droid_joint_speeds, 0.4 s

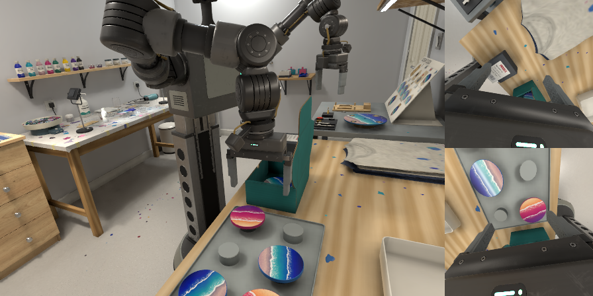R joints 113 37 -121 95 -72 17 -146, 550 -323 152, -1 0 -100, -92 -39 1, 110. L joints 138 28 -126 123 -59 29 -116, 440 220 270, 0 0 -100, 91 -43 0, 110. Torso joints 724. Base. Camera 879 -711 449, -70 61 -37, 68 73 -8

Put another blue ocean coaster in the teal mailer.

[-0.27, -0.28, -0.12, -1.07, 0.03, 0.22, -0.03, 0.00, 0.00, 0.00, 0.00, 0.00, 0.00, 0.00, 0.00, 0.00, 0.000, 0.000, 0.000, 0.000]
